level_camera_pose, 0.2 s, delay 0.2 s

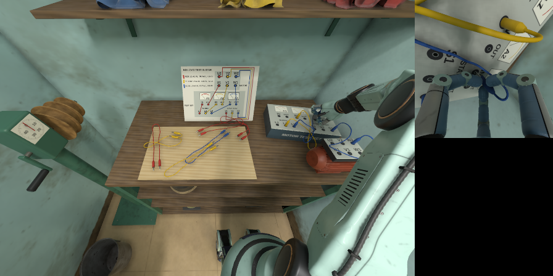R 587 514 540, 12 84 53, 15 -55 82, 10, tips 0 -12 132, 11 6 132, -12 6 132. Base. Camera 1521, 0 80 60, 100 0 0
R647629385512584553515445582010t500500500i500500500m500500500 B500500500

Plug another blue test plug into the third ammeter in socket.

R647628385512584553515445582000i489497492m510498494
